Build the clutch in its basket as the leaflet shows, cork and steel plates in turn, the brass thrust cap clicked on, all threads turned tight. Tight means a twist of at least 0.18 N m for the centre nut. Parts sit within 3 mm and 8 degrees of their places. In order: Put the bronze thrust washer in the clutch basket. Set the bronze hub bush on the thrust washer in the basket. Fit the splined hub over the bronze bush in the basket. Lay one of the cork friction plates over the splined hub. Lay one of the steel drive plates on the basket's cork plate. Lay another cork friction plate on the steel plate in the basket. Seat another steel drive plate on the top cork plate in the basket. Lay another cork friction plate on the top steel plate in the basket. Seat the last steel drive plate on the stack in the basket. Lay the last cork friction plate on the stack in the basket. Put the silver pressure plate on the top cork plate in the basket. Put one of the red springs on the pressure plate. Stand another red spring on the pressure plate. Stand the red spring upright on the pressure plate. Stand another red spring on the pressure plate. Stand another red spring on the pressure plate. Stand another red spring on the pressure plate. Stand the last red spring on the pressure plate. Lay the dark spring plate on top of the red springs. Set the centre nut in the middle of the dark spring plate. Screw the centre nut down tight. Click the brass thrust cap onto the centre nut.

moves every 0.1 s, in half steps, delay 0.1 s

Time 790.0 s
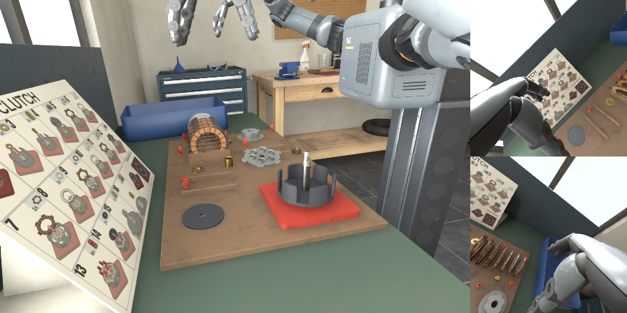C522 R503488480500600500400500498096t517487622i529606624m506607625r482607621e553470562 L493494372500600501600500502096t517513622i529394623m506393625r482393621e578500331

hold
B498500505
B493500517
B486500534
L506498495 B480499550
R508496493 B476499562
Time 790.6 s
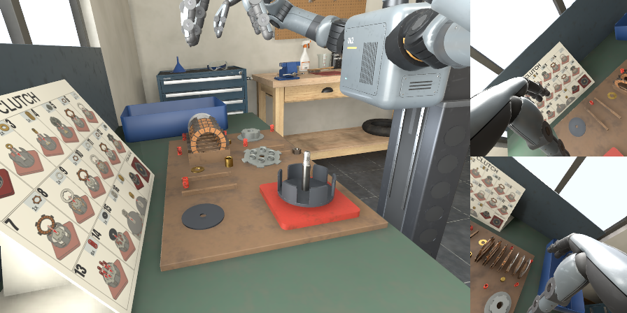C522 R505488473501600500400500491096t517487622i529606624m506607625r482607621e551470558 L502494365501600501600499508096t517513622i529394623m506393625r482393621e586500330

L508498496 B473498568
B472498569
B473498566
L500498503 B477498558
B481499547
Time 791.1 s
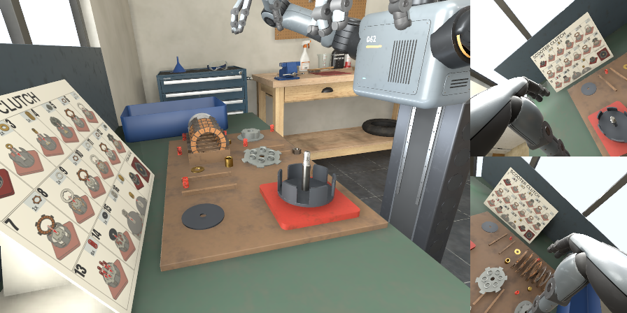C522 R520487445500600500406500467096t517487622i529606624m506607625r482607621e542470540 L544494340500600501595500533096t517513622i529394623m506393625r482393621e633500327

B487499532
L493502502 B494499515
R494502505
hold
L496500502
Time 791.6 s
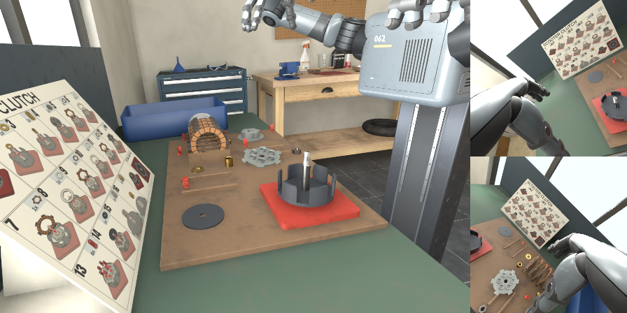C522 R525488438500600500409500460096t517487622i529606624m506607625r482607621e539470532 L558494334500600501592500540096t517513622i529394623m506393625r482393621e652500329

hold
hold
hold
hold
B500500500
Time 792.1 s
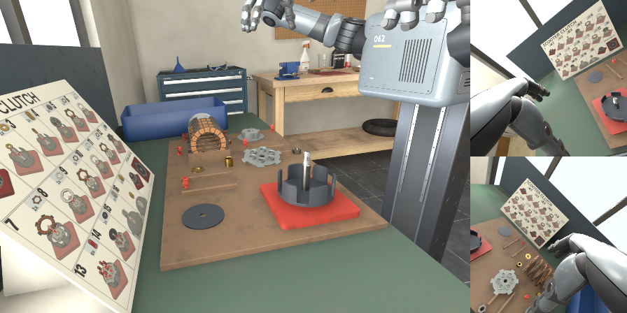C522 R525487438500600500409500460096t517487622i529606624m506607625r482607621e539470532 L558494334500600501592500540096t517513622i529394623m506393625r482393621e651500329

hold
R505502496497498498500
R510506490495496494500
R514510485493494490500
R519512482488494486500e501506506
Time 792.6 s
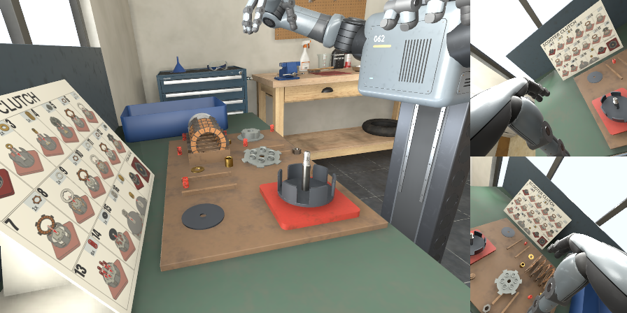C522 R526488437502600498409501458096t517487622i529606624m506607625r482607621e539471532 L558494334500600501592500540096t517513622i529394623m506393625r482393621e651500329

R525514477485492481500e503506510
R532512471480490477500e503508510
R537510468476490472500e502512511
R542508464473492467500e502514511
R546502460469494461500e502514511
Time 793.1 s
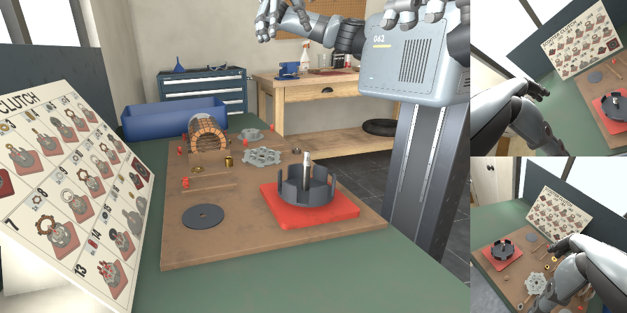C522 R536491429525595482415513449096t517487622i529606623m506607625r482607621e539473534 L558494334500600501592500540096t517513622i529394623m506393625r482393621e651500329

R547492458465494456500e501520516
R546480460462498451500e502520517
R540468460458504446500e504520518
R530456460455508440500e505522519
R515444461451514435500e505524519
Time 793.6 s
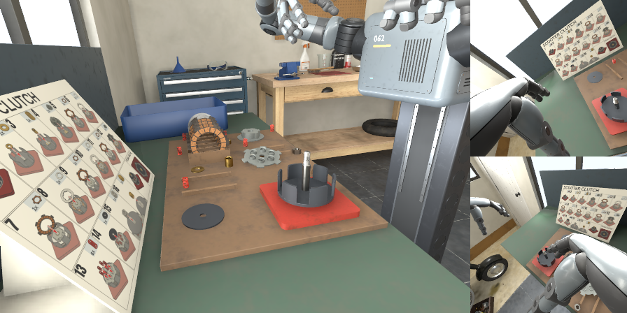C522 R549485417561565455425530441096t517487622i529606623m506607625r482607621e540477538 L558494334500600501592500540096t517513622i529394623m506393625r482393621e651500329

R495432466452522431500e507524520
R476424472452528428500e509520522
R460420480451532425500e507524518
R448420488453536424500e508520519
R442424496455538420500e508516513
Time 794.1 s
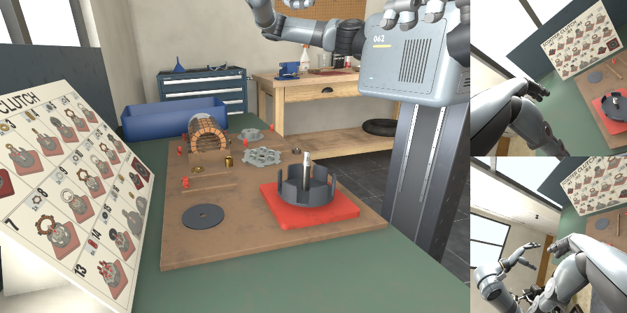C522 R544464408566493425437549440096t517487622i529606623m506607625r482607621e541483542 L557494334500600501592500540096t517513622i529394623m506393625r482393621e651500329

R435432506457538417500e508514513
R425444516457540415500e506516512
R417464527460542414500e508514513
R408490538463542414500
R405518546467546412500
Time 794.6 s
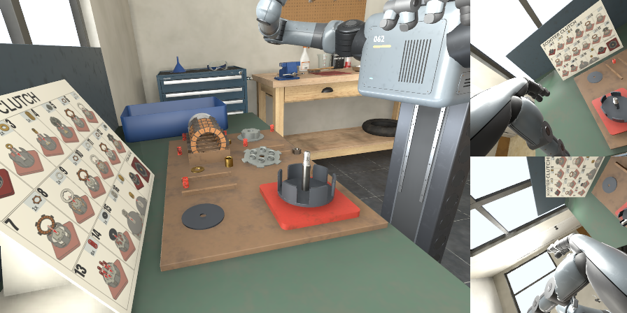C522 R522447412506434426461567437096t517487622i529606623m506607625r482607621e543487546 L557494334500600501592500540096t517513622i529394623m506393625r482393621e651500329

R410540552470548414500e506508509
R424558560475548418500e505512506
R443570565477550425500e503514510
R460576570480550430500e504508505
R468584579482552428500e502512504
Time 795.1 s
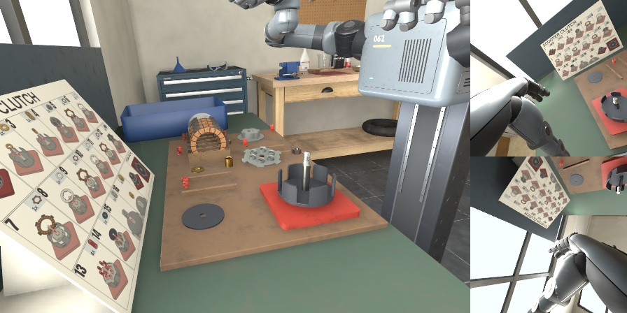C522 R499461428430443457485571432096t517487622i529606623m506607625r482607621e545490549 L557494334500600501592500540096t517513622i529394623m506393625r482393621e651500329

R463596588481554420500e500520503
R456602587479548416500e504526508
R455598579473542417500e507524508
R464592571472538418500e507524510
R480586563471534423500e510526510
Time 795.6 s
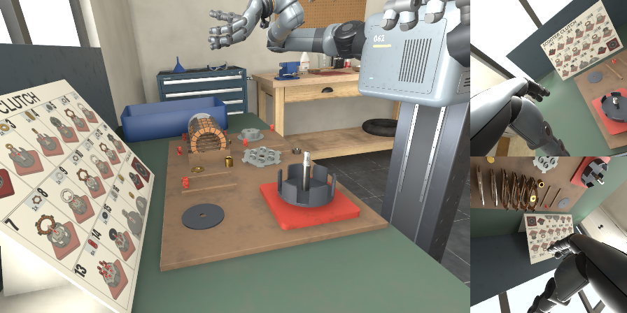C522 R488486449400499496502564423096t517487622i529606623m506607625r482607621e547495551 L558494334500600501592500540096t517513622i529394623m506393625r482393621e651500329

R495578556473532427500e512530511
R508570549473530429500e510528510
R520560543475526433500e513524512
R528550536477524437500e515518514
R533542533480522440500e511516508
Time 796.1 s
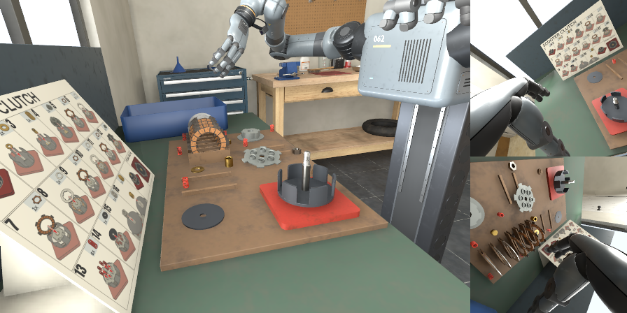C522 R489511466428568514513534407096t517487622i529606623m506607625r482607621e550502555 L557494334500600501592500540096t517513622i529394623m506393625r482393621e651500329

R537532528482518444500e510520507
R537522523483516449500
R537514521484514455500
R535506517486512459500
R533504515488510463500
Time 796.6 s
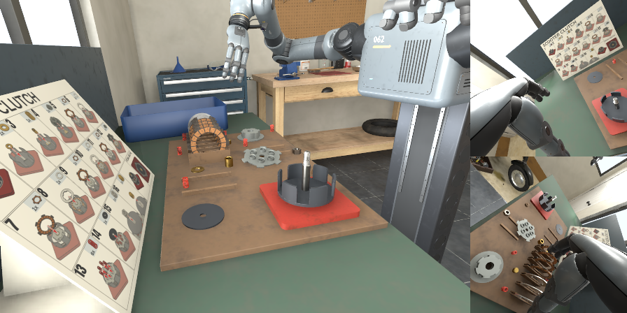C522 R500518472470595509510512401096t517487622i529606623m506607625r482607621e554506558 L557494334500600501592500540096t517513622i529394623m506393625r482393621e651500329

R529500512489506469500
R526498509491506473500
R521496509493504480500
R517496508495502484500
R511498506497502488500
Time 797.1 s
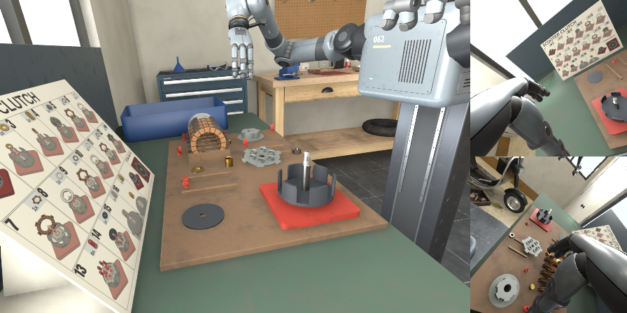C522 R508518475495600501506501400096t517487622i529606623m506607625r482607621e556509560 L557494334500600501592500540096t517513622i529394623m506393625r482393621e651500329

R506498502498502493500
hold
hold
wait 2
Lm500512501r501507501
Lm500543489r503532498
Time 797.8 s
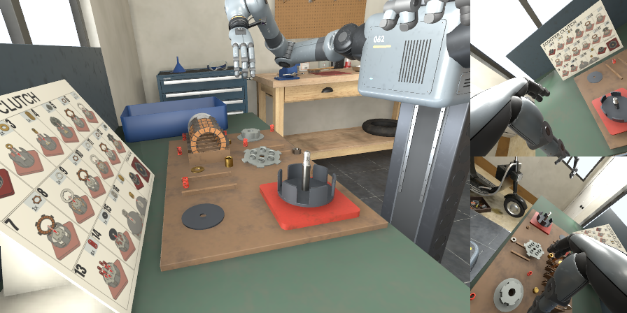C522 R509518475500600500505500400096t517487622i529606623m506607625r482607621e557510560 L557494334500600501592500540096t517513622i529394623m506393625r482393621e651500329

Li500501500m500559465r505561475
Lm500545456r504557450
Lm500521466r502532453
hold
Lm500502493r500501492
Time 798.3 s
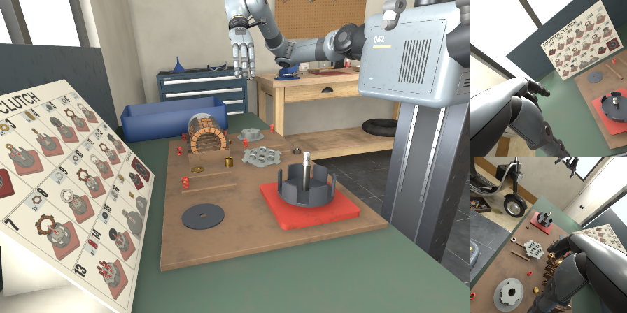C522 R509518475500600500505500400096t517487622i529606623m506607625r482607621e557510560 L558494334500600501592500540071t517513622i529395624m506456581r487460574e651500329

Lm500500495r500500495
R502508501 L492506507t500495501i499510501r500499496
R502526501 L479518521500504500500t500490502i499515501
R500550500e516512509 L458534539500508500500t500490501i499515497
R498574499 L439550557500510500500t500489500i499513490
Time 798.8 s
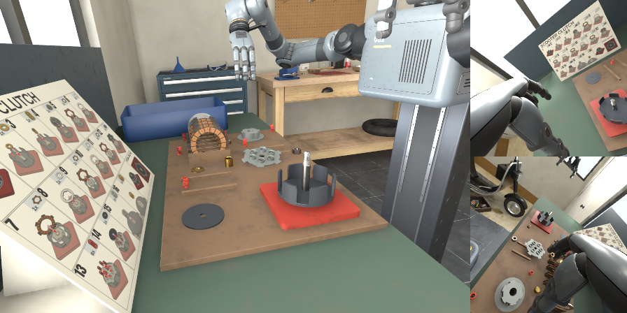C522 R510522475499600500505500400096t517487622i529606623m506607625r482607621e557511560 L554496337500600501592500538058t517506623i528407625m506456575r487460567e650501329

R498592499 L425562569500512500500t500489494i499513485
R500602500 L420566572500514500500t500487488i500507490
R502602501 L419566574500514503500t500488485i500503494
R500594500 L420566575500514503500t500490496i500504499m500500499r500500499
R500578500500500500500 L420566575500514503500t500502502i500501499m500500499r500501500
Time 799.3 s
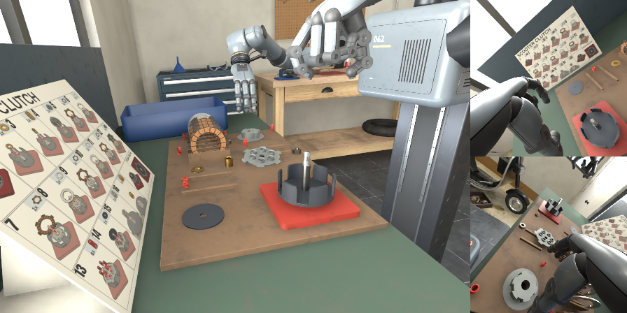C522 R510547475500600500505500400096t517487622i529606623m506607625r482607621e563519563 L534513356500600501596499527031t517487611i527422610m506456575r487460567e634507330

R500554500 L420566575500512503500t500499498m500501500r500500501
R500532500 L419566574502512501500t501492494i500506497m500500499r500500499
R500512500 L419566574502514501500t500501498i500500499m500500501r500499500
L420566575499514502500t500502500i500501500
L420566575499514502500t499503498i500496501m500500501r500500501
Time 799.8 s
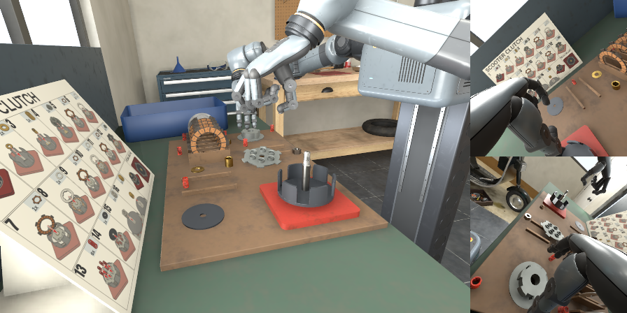C522 R510558475500600500505500400096t517487622i529606623m506607625r482607621e566523563 L512531376501600501599499515026t518483610i526426608m506456575r487460566e613515338

L419566574500512503500
L419568574500512503500t500499498
L419568574500514503500
L419566574500514503500
L419566574502512501500
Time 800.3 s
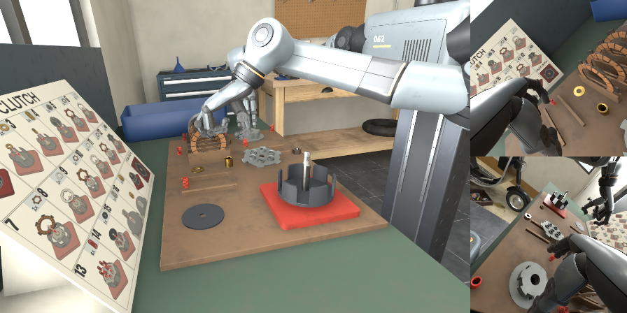C522 R510557475500600500505500400096t517487622i529606623m506607625r482607621e566523563 L490549396501600500600499502028t517484608i527423609m506456575r487460567e595521353

L421564571500512503500
L431554561500510503500
L452540544500508503500
L472524524
L488510509
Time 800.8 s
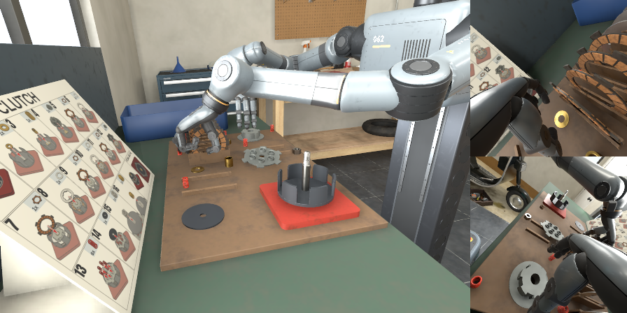C522 R509558475500600500505500400096t517487622i529606623m506607625r482607621e566523563 L473563411501600500600499493028t517484608i527423609m506456575r487460567e581521374

hold
hold
hold
L500522497e502502497
L499540494500502500500
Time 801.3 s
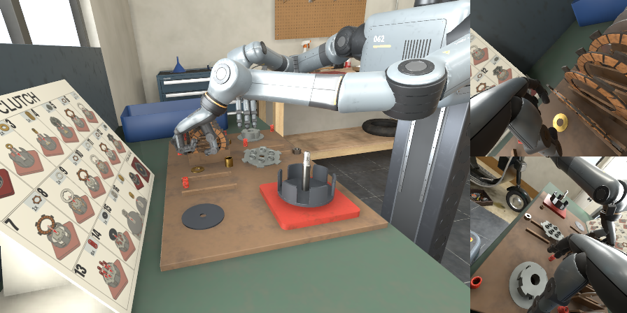C522 R510557475500600500505500400096t517487622i529606623m506607625r482607621e566523563 L472564412500600500600500493028t517484608i527423609m506456575r487460567e580521376

L499546494
L500540497
L500530500
L502516501
L502508501
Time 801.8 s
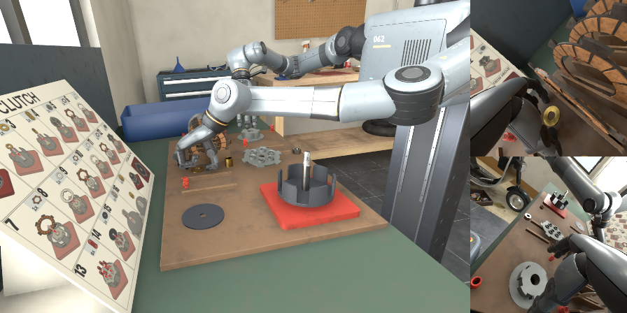C522 R510557475500600500505500400096t517487622i529606623m506607625r482607621e566523563 L472574411500600500600500492028t517484608i527423609m506456575r487460567e581524377

hold
hold
Lt500495500i500505500
hold
L500502500
Lt500497500i499505500
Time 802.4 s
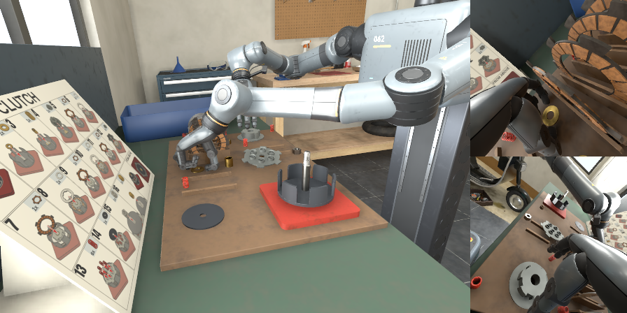C522 R510557475500600500505500400096t517487622i529606623m506607625r482607621e566523563 L472574411500600500600500492024t517481607i526426608m506456575r487460567e581525377

R500500500
Lt500498500i500504500
L500502500t500497500i500504500
Li500504500
Lt500497500i500504500
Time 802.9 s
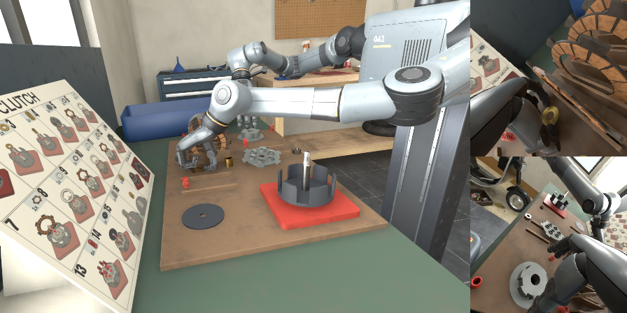C522 R510557475500600500505500400096t517487622i529606623m506607625r482607621e566523563 L472574411500600500600500492018t517478607i526432608m506456575r487460567e581525377

Lt501500500i500501500
L500504500t501497499i500503499m500500497r500500498
Lr500500497
L500502500t500496499i499504499m500500497
Lm500500497r500500497
Lm500500497r500500497
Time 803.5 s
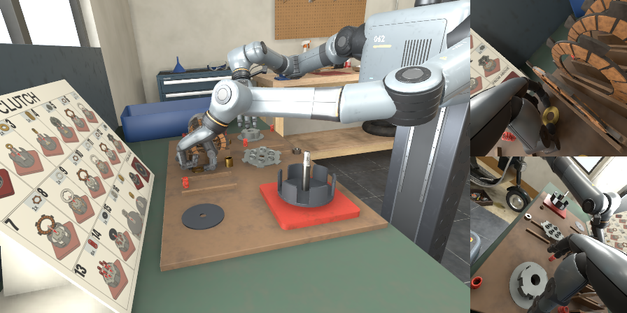C522 R510557475500600500505500400096t517487622i529606623m506607625r482607621e566523563 L472574411500600500600500492017t517477608i526432609m506456572r487460564e581525377

hold
Lm500500497r500500497
hold
Lm500500497r500499497
L500498500
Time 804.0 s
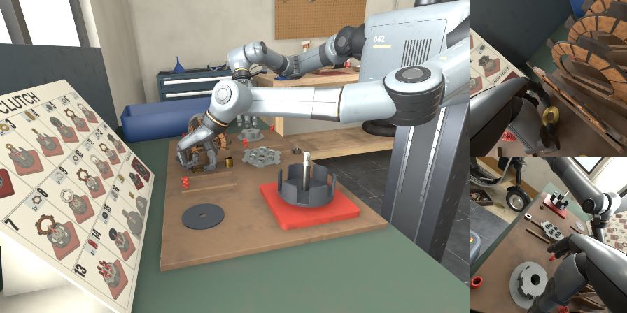C522 R510557475500600500505500400096t517487622i529606623m506607625r482607621e566523563 L472574411500600500600500492017t517477608i526432609m506456568r487460560e581525377

L500490500
L501470498
L506442495
L519418485500504500500
L537402471500510500500
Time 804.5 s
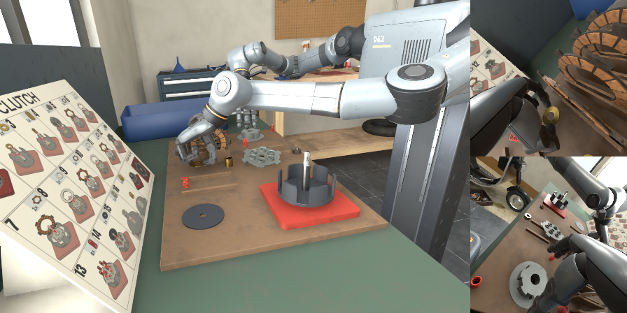C522 R510558475500600500505500400096t517487622i529606623m506607625r482607621e566523563 L472568411500600500600500492016t517477608i526432609m506456566r487459558e581523375

L555402457500514497500
L568412446500520497500e539474422
L577434438500526497500e553478417
L589462429501532496500e570494418
L598486424501538496500
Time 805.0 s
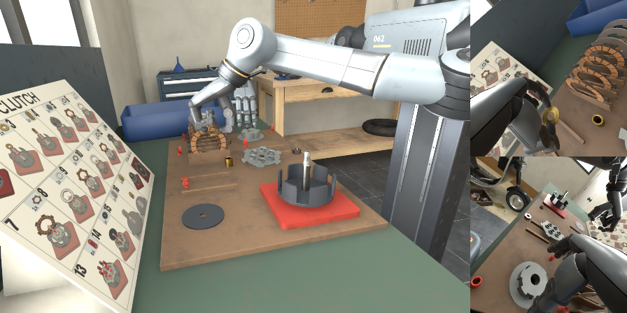C522 R510557475500600500505500400096t517487622i529606623m506607625r482607621e566523563 L487545399500600500597500477016t517477608i526432609m506456566r487459558e591517356

L602498422500540497500
L602500422501540498500
L601500423501540498500
L598502424501534498500
L596502427501526498500
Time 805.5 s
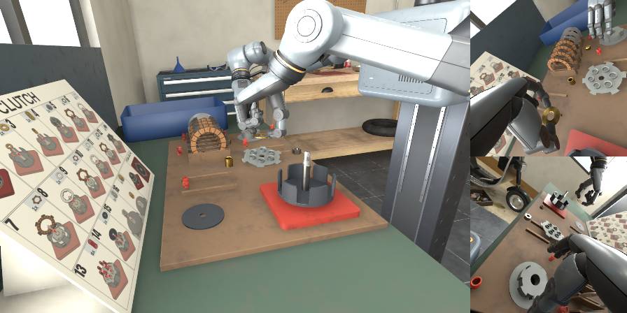C522 R510557475500600500505500400096t517487622i529606623m506607625r482607621e566523563 L514542379500600500584500445016t517477608i526432609m506456566r487459558e615518338

L578506441501518498500
L549516462501510498500
L523520480
hold
L501504498
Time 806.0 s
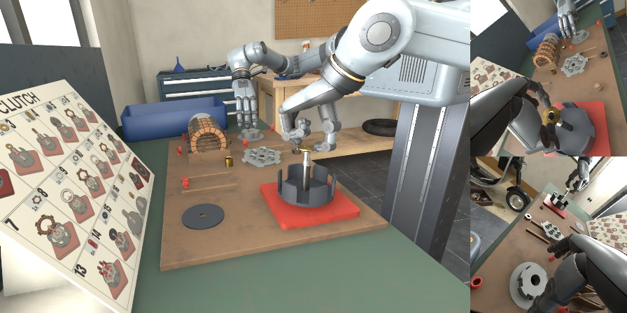C522 R510557475500600500505500400096t517487622i529606623m506607625r482607621e566523563 L531545366499600500575501434016t517477608i526432610m506456566r487459558e633518332

hold
hold
Rm500499500
Rm500485500r501492501
Rm500453486r503463497
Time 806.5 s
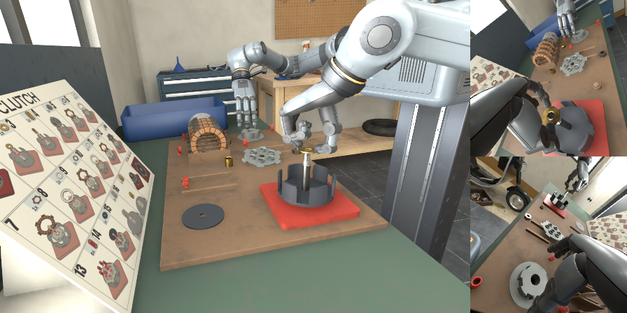C522 R510557475500600500505500400096t517487622i529606623m506607625r482607621e566523563 L531545366500600500575501434016t517477608i526432610m506456566r487459558e633518332

Ri500499500m500445466r505438472
Rm500457454r504446451 Lt501497499i500506497m500499499r500499500
Rm500481465r502472455
Rr500494475
Rm500499494r500499492
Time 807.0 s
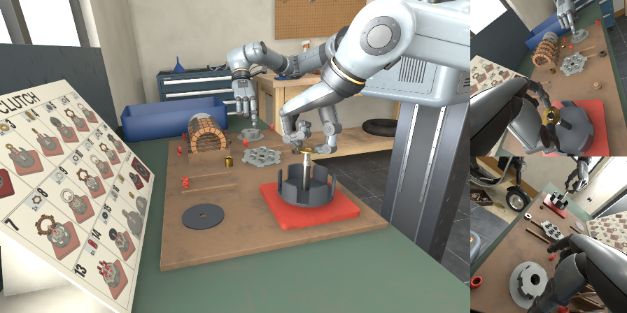C522 R510557475500600500505500400071t517487622i529605624m506545581r487540578e566523563 L531545366500600500575500434017t517477608i526432609m506455565r487458558e633518332

Rr500500495
Rt500505502i499490502r500500496 L500506500
Rt500511502 L498520499500502500500
Ri499492501 L498530499
Ri500496500 L500528500
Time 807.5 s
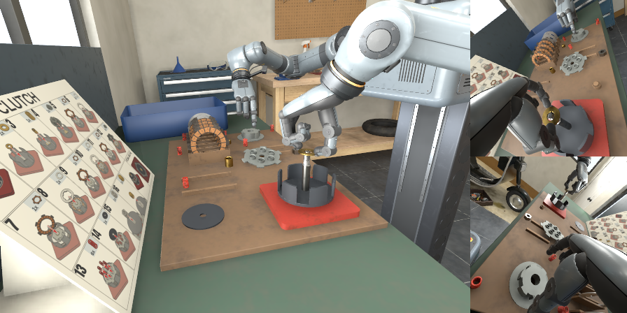C522 R510557475500600500505500400062t517492623i528597625m506544575r487540567e566523563 L531547366500600500574500433017t517477608i526432609m506455565r487458558e633518333

Rt500504500i500496500 L500520500
Rt500503500
Rt500508501i500492501m500500499r500501499
Rt500501500i500499500m500499500r500501500
Rt500506500i500494500m500500499r500500499
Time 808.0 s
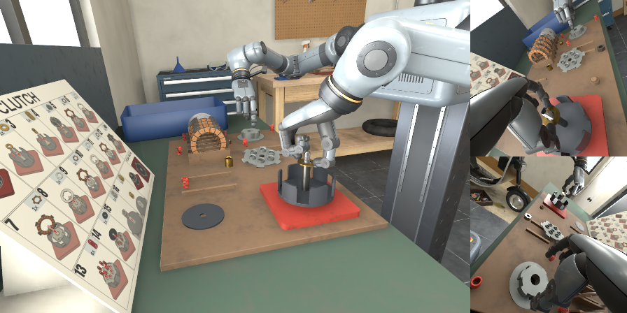C522 R510557475500600500505500400049t517501624i528590626m506544575r487540567e566523563 L531552366500600500574500433017t517477608i526432609m506455565r487458558e633520333

Rt499498499i500503499m500500501r500500501 L500502500
Rt500505500i500495500m500500499r500500499 L499504502
Rt500496500i501504500m500500501r500500501 L500506503
Rt500497500 L500508503
L500508500
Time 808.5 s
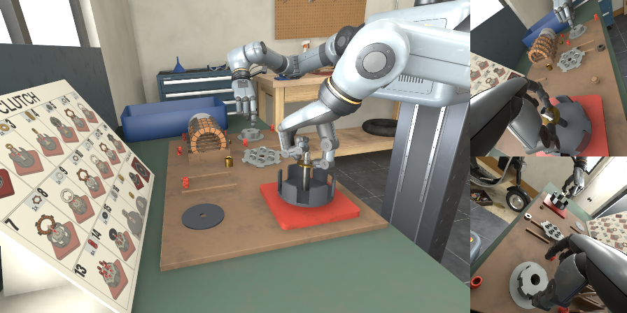C522 R510557475500600500505500400044t517505624i527587625m506544574r487540566e566523563 L531553366500600500574500433017t517477608i526432609m506455565r487458558e633520333

L500508500
L500506500
hold
hold
hold
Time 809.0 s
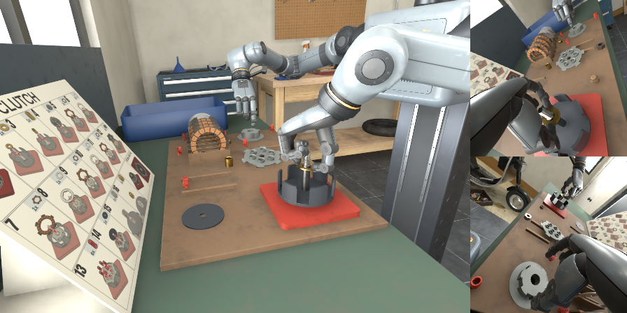C522 R510557475500600500505500400050t517501624i528591625m506544575r487540567e566523563 L531554366500600500574500433017t517477608i526432609m506455565r487458558e633521333

L501514498499498502500
L501530498
L501540498
L501542498
L501538498
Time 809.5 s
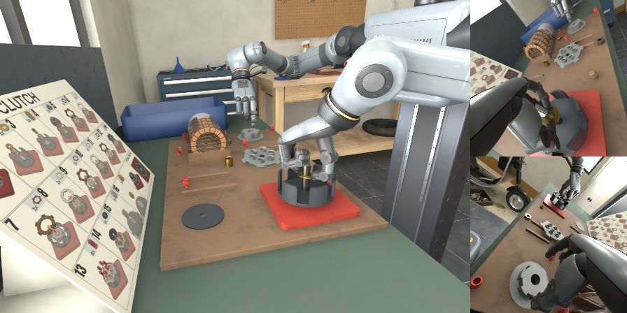C522 R510557475500600500505500400050t517501624i528591625m506544575r487540567e566523563 L531560366499600500575500434017t517477608i526432609m506455565r487458558e635523334

L501530498
L501516498
hold
hold
Lt500498499i500503499
